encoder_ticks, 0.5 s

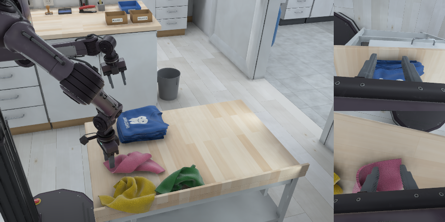R joints 58 40 -117 90 -40 -24 121, 333 -203 824, 0 0 -100, -25 97 0, 42. L joints -6 2 -6 104 -21 -89 -65, 448 168 969, 16 0 -99, 99 -2 16, 50. Torso joints 944. Base. Camera 264 -1154 1713, 26 78 -56, 95 -30 2
2707,2504,713,3071,1588,1775,3419,42,1985,2067,1984,3234,1814,1034,1311,50,944,0,0,2048

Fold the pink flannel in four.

2699,2497,713,3057,1596,1778,3414,42,1985,2067,1984,3234,1814,1034,1311,50,944,0,0,2048
